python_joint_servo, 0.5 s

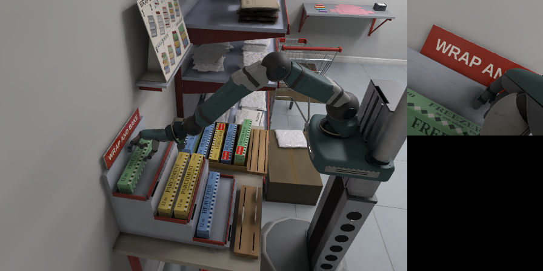R joints -18 52 82 -27 18, 803 263 1135, 51 36 -78, 84 0 55, 33, tips 15 14 124, 15 80 125, 7 43 74. Torso joints 788. Base. Camera 407 986 1845, 15 -77 -62, -98 -19 -1
arm.servo_j([-0.308, 0.911, 1.425, -0.464, 0.320])
arm.gripper.move(0.033)
arm.move_thumb(0.015, 0.014, 0.124)
arm.move_index(0.015, 0.080, 0.125)
arm.move_middle(0.007, 0.043, 0.074)
torso.move(0.788)
base.move(0.000, 0.000, 0.000)

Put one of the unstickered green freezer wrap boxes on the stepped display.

arm.servo_j([-0.302, 0.843, 1.478, -0.440, 0.312])
arm.gripper.move(0.037)
arm.move_thumb(0.015, 0.011, 0.125)
arm.move_index(0.015, 0.082, 0.125)
